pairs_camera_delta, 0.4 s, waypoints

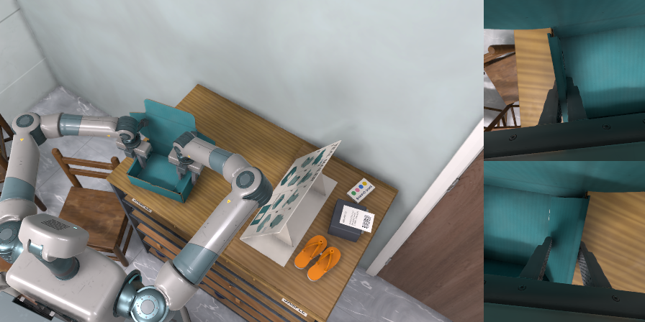R -214 71 1722, -9 50 86, 92 37 -12, 47. L -410 15 1790, 1 52 86, 93 32 -20, 9. Base. Camera 1544, 0 -53 -85

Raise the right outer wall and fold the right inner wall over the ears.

R: position x=+2 y=+16 z=+23 rotation rx=-2.1 ry=+3.8 rz=-2.4 grip=-1 | L: position x=+1 y=+2 z=+1 rotation rx=-0.2 ry=+0.5 rz=-0.3 grip=-9 | base forward=+0 left=+0 turn_left=+0.0
